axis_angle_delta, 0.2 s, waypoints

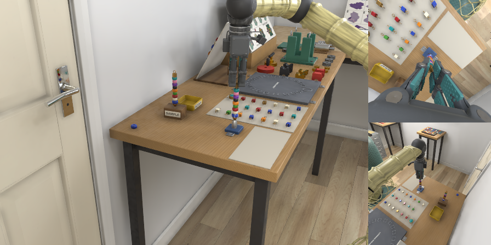R 649 -186 179, 0 0 -100, 0 100 0, 11. Base. Camera 740 942 569, 6 -90 -43, -100 -6 -1

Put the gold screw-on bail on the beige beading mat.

position: -0.1 2.0 1.0; rotation: -0.23 -0.01 -0.97 0.6; gripper: 0.0
base: 0.0 0.0 0.0
